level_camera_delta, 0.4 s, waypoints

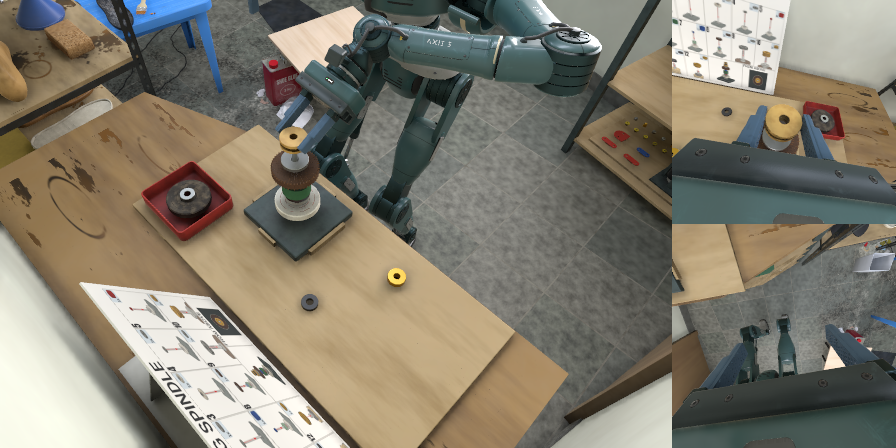R -197 596 977, 0 100 0, -75 0 66, 110. L -54 616 596, -63 50 -59, -69 0 73, 47. Base. Camera 857, 2 83 56, 100 -3 0

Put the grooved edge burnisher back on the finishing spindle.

R500500500 L501511500500500500491 B500500500
